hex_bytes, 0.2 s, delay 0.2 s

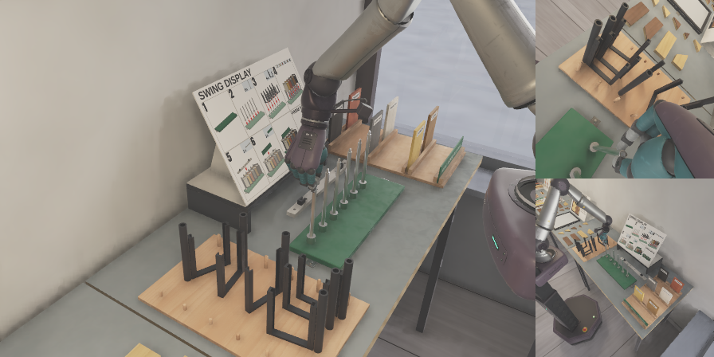R 113 597 937, 15 95 27, -45 31 -84, 0, tips 14 36 124, 16 56 126, 7 44 65, -9 41 58, -21 41 52. Base. Camera 773, 1 53 85, 100 -1 0

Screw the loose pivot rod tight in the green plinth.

7F07F78057FF9A8D19FFF800800800800800800800800800800800800800800800800800800
